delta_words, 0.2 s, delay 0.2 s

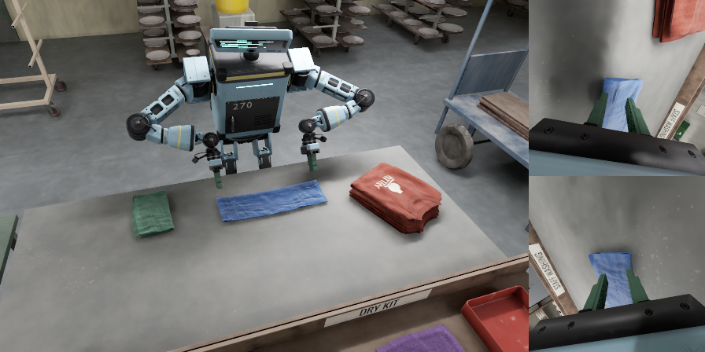R -177 1119 1202, 19 80 -57, -24 61 76, 33. L 265 1121 1335, 18 80 -58, 23 -61 -76, 32. Base. Camera 2004, 2 66 75, 100 -3 0

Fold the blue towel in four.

R right 1 up 10 near 2 tipaway 2 tipleft 1 L right 1 up 10 near 1 tipaway 2 tipleft 1 B500500500
